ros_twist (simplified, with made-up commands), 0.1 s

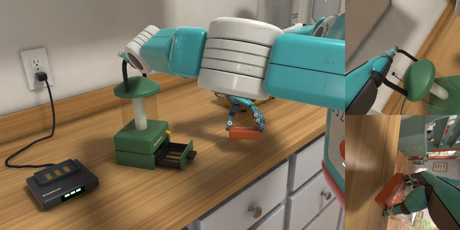R 186 -253 61, 5 45 -89, -100 9 -1, 63, tips 10 -8 81, 14 71 81, 3 70 83, -8 65 80, -18 63 70. L 415 -200 216, 20 -48 -86, -33 79 -51, 22, tips 37 -69 49, 18 -97 61, 3 -104 65, -11 -96 64, -26 -82 56. Camera 280 430 390, 11 -92 -39, -99 -9 -7

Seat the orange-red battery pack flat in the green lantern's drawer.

right_twist: {linear: {x: 0.044, y: 0.018, z: 0.008}, angular: {x: 0.04, y: -0.04, z: -0.59}}
right_gripper: {position: 0.054}
right_thumb: {thumb_x: 0.000, thumb_y: 0.000, thumb_z: 0.000}
right_index: {index_x: 0.000, index_y: 0.000, index_z: 0.000}
right_middle: {middle_x: 0.000, middle_y: 0.000, middle_z: 0.000}
right_ring: {ring_x: 0.000, ring_y: 0.000, ring_z: 0.000}
right_little: {little_x: 0.000, little_y: 0.000, little_z: 0.000}
left_twist: {linear: {x: 0.000, y: 0.000, z: 0.000}, angular: {x: 0.00, y: 0.00, z: 0.00}}
left_gripper: {position: 0.006}
left_thumb: {thumb_x: 0.000, thumb_y: 0.000, thumb_z: 0.000}
left_index: {index_x: 0.000, index_y: 0.000, index_z: 0.000}
left_middle: {middle_x: 0.000, middle_y: 0.000, middle_z: 0.000}
left_ring: {ring_x: 0.000, ring_y: 0.000, ring_z: 0.000}
left_little: {little_x: 0.000, little_y: 0.000, little_z: 0.000}
